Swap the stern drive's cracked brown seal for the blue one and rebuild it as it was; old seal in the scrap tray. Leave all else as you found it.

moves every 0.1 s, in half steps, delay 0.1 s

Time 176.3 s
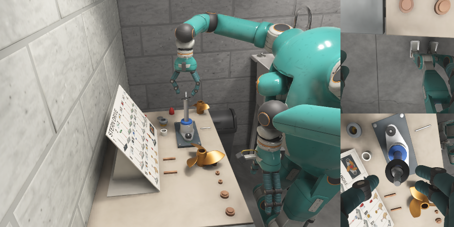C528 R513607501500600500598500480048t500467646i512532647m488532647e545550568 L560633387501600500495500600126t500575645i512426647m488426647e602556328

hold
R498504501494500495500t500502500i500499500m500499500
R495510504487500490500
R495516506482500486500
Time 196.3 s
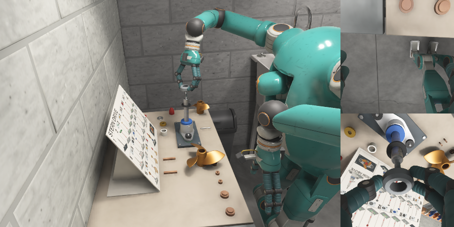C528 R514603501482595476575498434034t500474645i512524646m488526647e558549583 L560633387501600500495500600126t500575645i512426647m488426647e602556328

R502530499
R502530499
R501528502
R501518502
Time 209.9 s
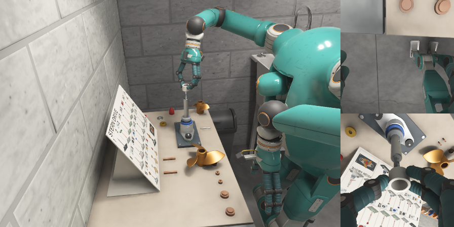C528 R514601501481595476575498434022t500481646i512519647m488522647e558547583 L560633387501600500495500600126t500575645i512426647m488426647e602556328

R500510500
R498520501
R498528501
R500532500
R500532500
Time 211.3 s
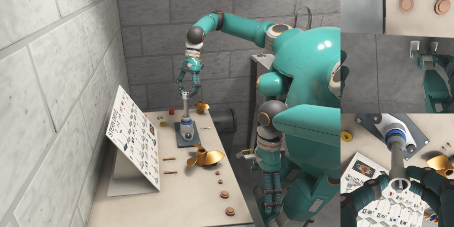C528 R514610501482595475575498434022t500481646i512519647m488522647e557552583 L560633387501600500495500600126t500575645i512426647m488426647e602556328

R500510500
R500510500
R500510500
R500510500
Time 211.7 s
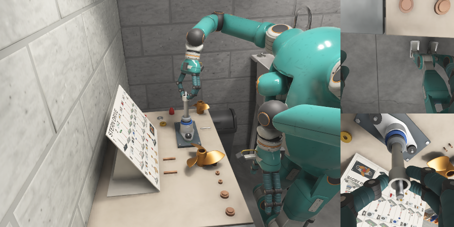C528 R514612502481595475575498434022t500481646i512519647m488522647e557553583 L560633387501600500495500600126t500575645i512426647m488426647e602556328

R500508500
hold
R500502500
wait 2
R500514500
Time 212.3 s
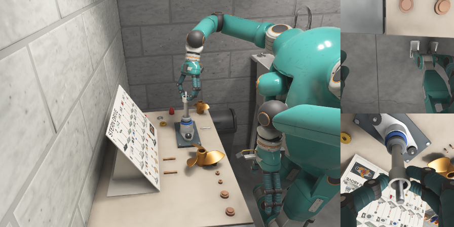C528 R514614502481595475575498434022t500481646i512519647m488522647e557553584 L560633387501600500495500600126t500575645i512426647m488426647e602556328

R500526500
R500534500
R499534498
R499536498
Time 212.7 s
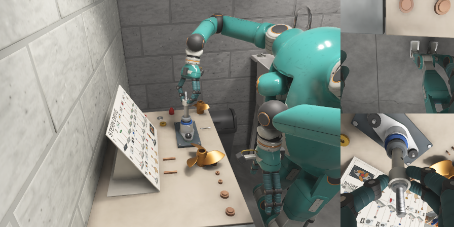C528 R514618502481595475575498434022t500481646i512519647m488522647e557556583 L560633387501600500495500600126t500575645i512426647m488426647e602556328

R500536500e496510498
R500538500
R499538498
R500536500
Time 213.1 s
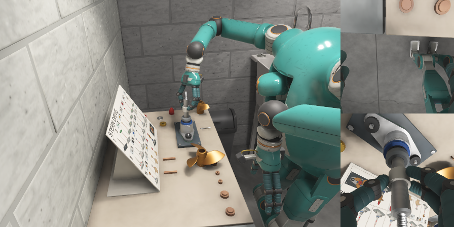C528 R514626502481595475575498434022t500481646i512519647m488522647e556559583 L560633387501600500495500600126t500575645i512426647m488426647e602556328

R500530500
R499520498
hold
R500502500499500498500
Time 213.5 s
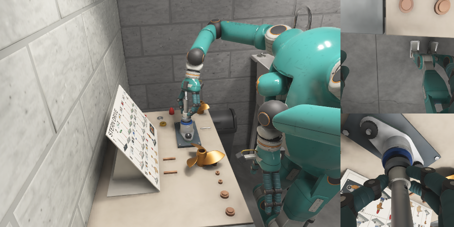C528 R514632502481595475575498434022t500481646i512519647m488522647e555562583 L560633387501600500495500600126t500575645i512426647m488426647e602556328

Rt500499500i500498500
Ri500496500
Ri500497500m500493498
Rt500502500i500500499m500498500
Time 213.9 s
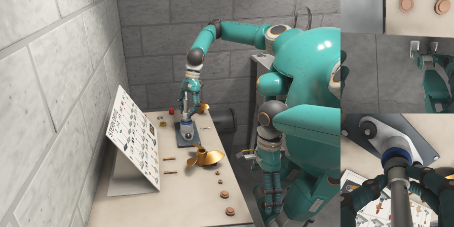C528 R514632501482595474575497434023t500479646i512518647m488520647e555562583 L560633387501600500495500600126t500575645i512426647m488426647e602556328

R498500501t500502500i500503500m500502501
Rt500500499i500504500m500504500
Rt500498500i500505501m500504500
Rt500496500i500505500m500504500
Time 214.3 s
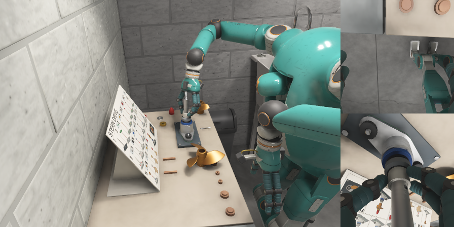C528 R514632502482595474575497434026t500479646i512520647m488523647e555562583 L560633387501600500495500600126t500575645i512426647m488426647e602556328

Rt500492500i500507500m500506500
Rm500503500
hold
Rm500500499
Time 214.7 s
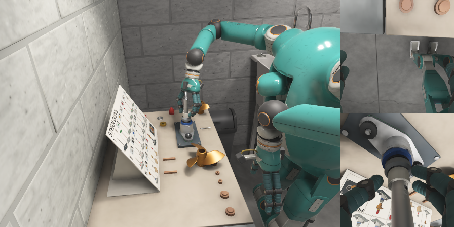C528 R514632502482595474575497434040t500471646i512528647m488528647e555562583 L560633387501600500495500600126t500575645i512426647m488426647e602556328

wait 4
R501498502
R504494505
R509490508
R518490521
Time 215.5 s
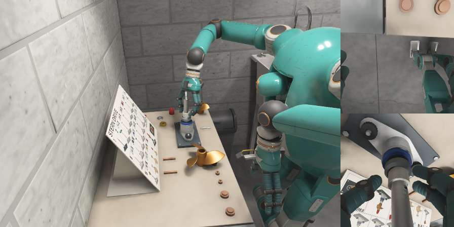C528 R514632502482595474575497434040t500471646i512528647m488528646e556562583 L560633387501600500495500600126t500575645i512426647m488426647e602556328

R531492534
R540492543
R541492544
R534494539
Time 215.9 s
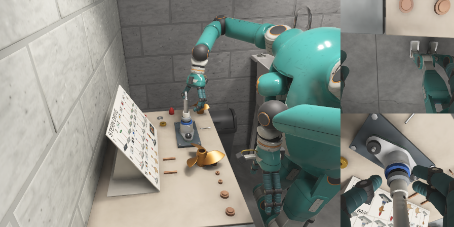C528 R520630508482595474575497434040t500471646i512528647m488528646e563559589 L560633387501600500495500600126t500575645i512426647m488426647e602556328

R523498528
R511498514
hold
R500500500
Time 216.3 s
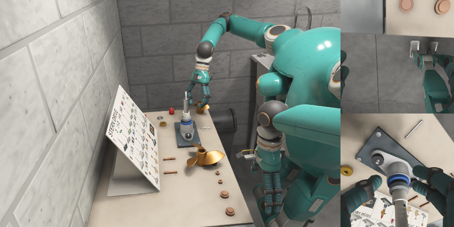C528 R525629515482595474575497434040t500471646i512528647m488528646e570556594 L560633387501600500495500600126t500575645i512426647m488426647e602556328

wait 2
Rt500493502i500507502m500507502
Rt500479504i500521503m500521504
Rt500466502i500531502m500534502
Rt500463498i500538498m500534499
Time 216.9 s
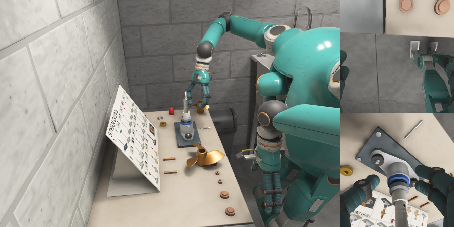C528 R525629515482595474575497434055t500463648i512536649m488536649e570556594 L560633387501600500495500600126t500575645i512426647m488426647e602556328

Rm500526496
Rt500485497m500515497
Rt500493498
Rt500497499i500502499
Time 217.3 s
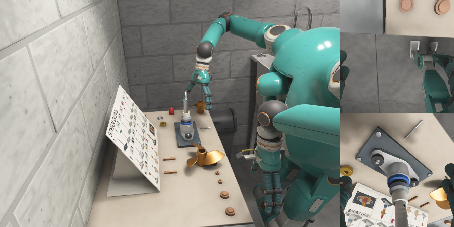C528 R525629515482595474575497434126t500427646i512572648m488571647e570556594 L560633387501600500495500600126t500575645i512426647m488426647e602556328

R502500499500502500500t500504500i500497500m500496500
R508502497502512496500t500513500i500489500m500488500
R515506496506524491500i500489500
R521510494508532487500t500510499i500490499m500490499
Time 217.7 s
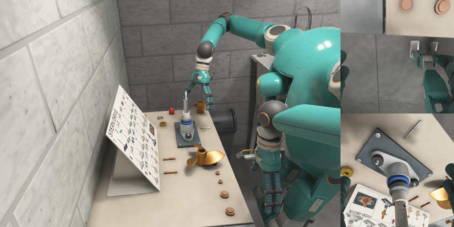C528 R526629514482595476573496431122t500430646i512569647m488568647e570556594 L560633387501600500495500600126t500575645i512426647m488426647e602556328

R524512492508538487500t500507499i500491499m500490499
R524514492509540486500t500506500i500490500m500489500
R525516494508540484500t500506500i500489500m500488500e470506477
R525520494508542484500t500506500i500488499m500488498
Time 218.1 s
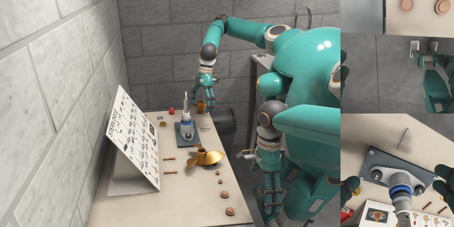C528 R530631514485598485555495416099t500441646i512557647m488556647e564558590 L560633387501600500495500600126t500575645i512426647m488426647e602556328

R524524492508542484500t500507500i500489496m500488494
R524536492508542484500t500508500i500488490m500487488
R522544493508538487500t500509499i500487485m500488486
R519554496506530488500t500509495i500489488m500489490
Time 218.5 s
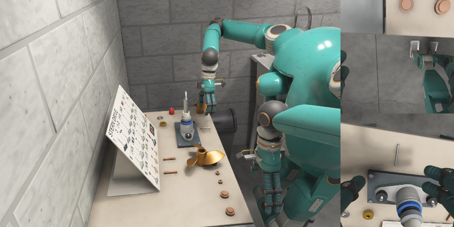C528 R536636512493600494526496404076t500448646i512542644m488540643e558561585 L560633387501600500495500600126t500575645i512426647m488426647e602556328

R512560496504520492500t500509492i500491493m500496495
R506558498502510496500t500509489i500497498m500498499
R502546499t500512488i500497499m500497499
R498526501t500510492i500498500m500497500
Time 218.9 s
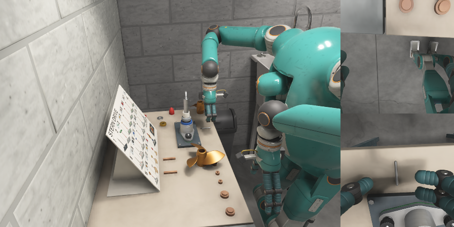C528 R540649511500600499506499400050t500462638i512528631m488529631e554569582 L560633387501600500495500600126t500575645i512426647m488426647e602556328

Rt500506498i500499500m500499500
Rt500497504i500497499m500498499
Rt500494502i500499500m500499500
Rt500500497
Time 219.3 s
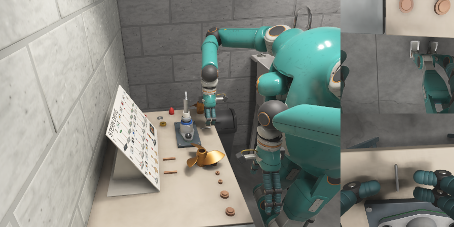C528 R539652512500600499506499400040t500470632i512526630m488527631e554571582 L560633387501600500495500600126t500575645i512426647m488426647e602556328

Rt500503496
hold
Rt500504499
Rt500503500
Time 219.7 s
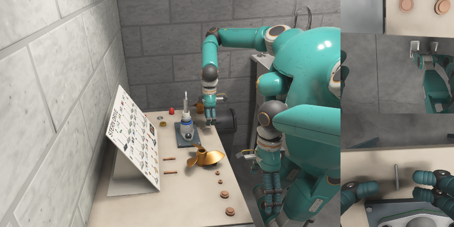C528 R539652512500600499506499400039t500470630i512526630m488526631e554571582 L560633387501600500495500600126t500575645i512426647m488426647e602556328

hold
hold
hold
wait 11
R500514500500496500500t500508500i500495500m500495500
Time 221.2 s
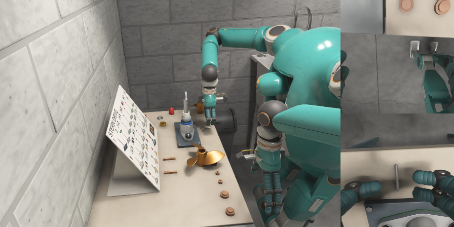C528 R539652512500600499506499400036t500473629i512526630m488526631e554571582 L560633387501600500495500600126t500575645i512426647m488426647e602556328

R501530502500494500500t500510500
R500538503501492502500i500495500m500495500
R500536503501492502500t500501500i500495500m500495500
R501528502t500499500i500495500m500495500
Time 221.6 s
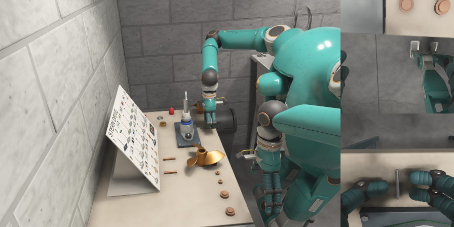C528 R539657512500600500510500401023t500481630i512521630m488521631e554574581 L560633387501600500495500600126t500575645i512426647m488426647e602556328

R500520500t500501500i500496500m500496500
R498510501t500500499i500500501m500499500
R500504500t500501499i500498499m500498499
Rt500504498i500496498m500496498
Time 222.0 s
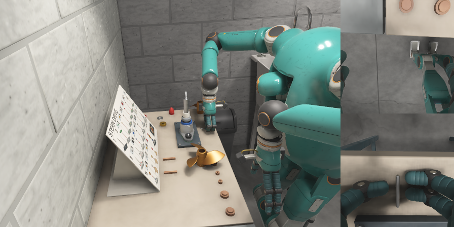C528 R539661512500600500512500401019t500481629i512517630m488517630e554577581 L560633387501600500495500600126t500575645i512426647m488426647e602556328

Rt500507497i500494498m500494498
Rm500494498
Ri500496499
Rt500500503i500499502m500499502
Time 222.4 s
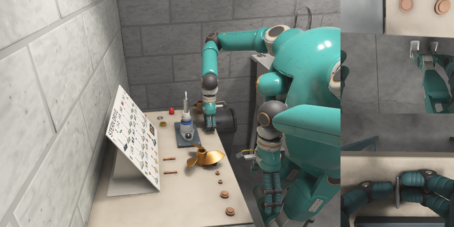C528 R540662512500600500512500401007t500487626i512512628m488511628e554577581 L560633387501600500495500600126t500575645i512426647m488426647e602556328

Rt500501504i500498503m500498503
Rt500502503i500498502m500498502
Rt500503501i500497501m500496501
Rt500504500i500496500m500495500
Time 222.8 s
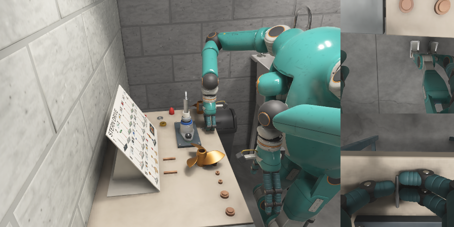C528 R540662512499600500512500401004t500488629i512510630m488509630e554577581 L560633387501600500495500600126t500575645i512426647m488426647e602556328

Rt500504500i500496500
Rt500499500i500501500m500501500
Rt500501499i500499499m500499499
Rt500502498
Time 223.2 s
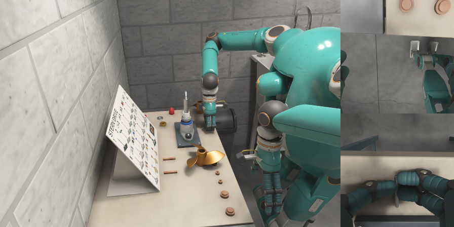C528 R540661512499600500512500401000t500490629i512508630m488507630e554577581 L560633387501600500495500600126t500575645i512426647m488426647e602556328

Rm500498499
hold
hold
R500490500e496486498
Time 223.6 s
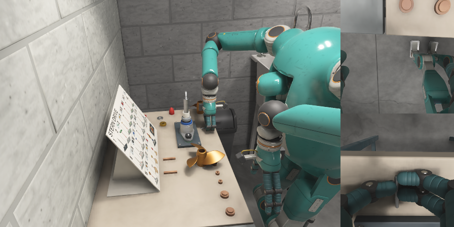C528 R540662512500600500512500401000t500491628i512508630m488507630e554577581 L560633387501600500495500600126t500575645i512426647m488426647e602556328

R500476500
R494456492500502500500
R488442484500504500500
R481424472500504500500
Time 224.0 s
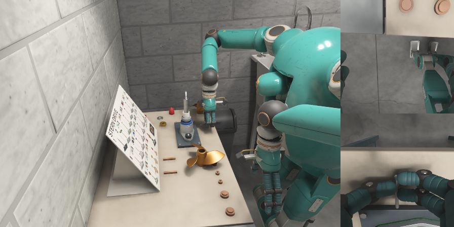C528 R539655511499600500511500401000t500491628i512508630m488507630e553573581 L560633387501600500495500600126t500575645i512426647m488426647e602556328

R474412462502504499500
R467412460502506499500
R463420468
R463444480500504500500
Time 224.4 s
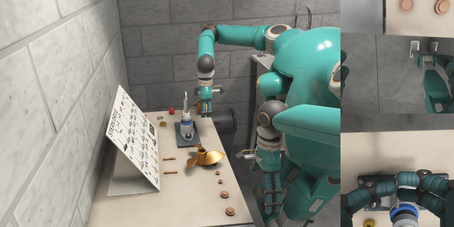C528 R534639504500600500508501400000t500491628i512508630m488507630e549565576 L560633387501600500495500600126t500575645i512426647m488426647e602556328

R467468490
R479486496
hold
hold
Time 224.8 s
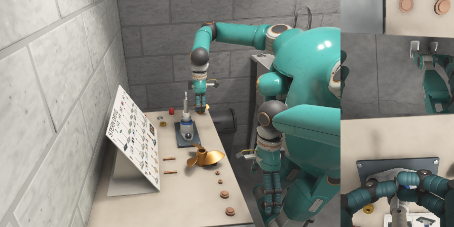C528 R527631501500600501506501400000t500491628i512508630m488507630e546562572 L560633387501600500495500600126t500575645i512426647m488426647e602556328

hold
hold
R499502498499500498500t500503499i500498499m500497499
R496500498t500504498i500496499
R493500498m500496498
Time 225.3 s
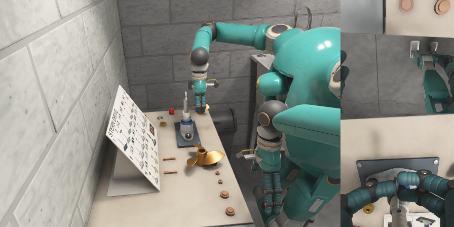C528 R527631501500600500506500400000t500491629i512507630m488507630e546562572 L560633387501600500495500600126t500575645i512426647m488426647e602556328

R493500498t500505497i500496498
R494500499m500495498
R494500499
R494500499
